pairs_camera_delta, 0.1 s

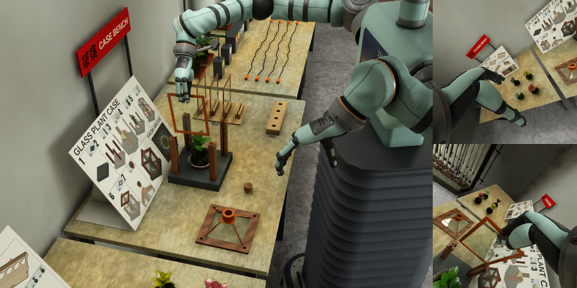R -84 -128 1302, 6 87 49, -30 48 -82, 0, tips 13 36 104, 18 44 105, 4 44 105. L 167 39 855, 2 79 61, 100 -7 5, 81, tips 13 10 103, 18 -89 104, 3 -89 105. Base. Camera 1007, -2 -79 -61

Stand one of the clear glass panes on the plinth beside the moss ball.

R: position x=+0 y=+1 z=+1 rotation rx=-0.1 ry=-0.3 rz=+0.0 thumb thumb_x=+7 thumb_y=+42 thumb_z=-34 index index_x=-3 index_y=-29 index_z=-20 middle middle_x=+0 middle_y=-18 middle_z=-11 | L: position x=+0 y=+0 z=+0
